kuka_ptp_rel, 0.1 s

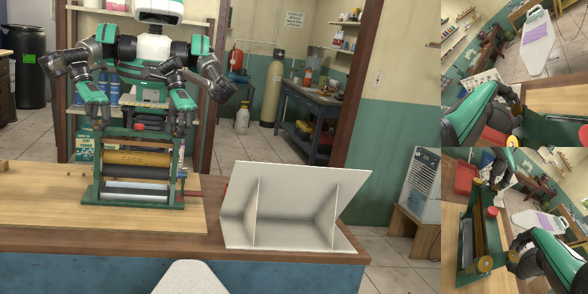R joints 71 32 -56 71 77 -70 -19, 607 -130 279, 0 -2 -100, 65 76 -1, 20, tips 16 30 124, 23 65 125, 6 63 124, -10 43 56, -22 42 51. L joints 66 19 -54 80 24 -99 69, 606 121 280, 1 -1 -100, -86 -51 0, 22, tips 15 -27 124, 24 -63 125, 6 -64 126, -10 -42 58, -21 -41 53. Torso joints 426. Base. Camera 1789 88 630, -94 14 -31, 11 99 12

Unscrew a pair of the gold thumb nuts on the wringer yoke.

R: PTP_REL {A1 1.07, A2 -2.16, A3 0.60, A4 -4.84, A5 2.58, A6 -2.96, A7 -8.96}
R: GRIP(4.6)
R: SET_thumb({thumb_x -0.1, thumb_y -7.9, thumb_z 2.0})
R: SET_index({index_x 0.7, index_y 4.4, index_z 1.1})
R: SET_middle({middle_x 0.0, middle_y 2.0, middle_z 0.2})
L: PTP_REL {A1 0.91, A2 -2.77, A3 0.22, A4 -4.03, A5 -1.91, A6 -3.00, A7 4.77}
L: GRIP(19.1)
L: SET_thumb({thumb_x -1.1, thumb_y 0.5, thumb_z -0.1})
L: SET_index({index_x -0.6, index_y -1.5, index_z 0.5})
L: SET_ring({ring_x 0.0, ring_y -0.4, ring_z -1.7})
L: SET_little({little_x -1.4, little_y -0.1, little_z -1.2})
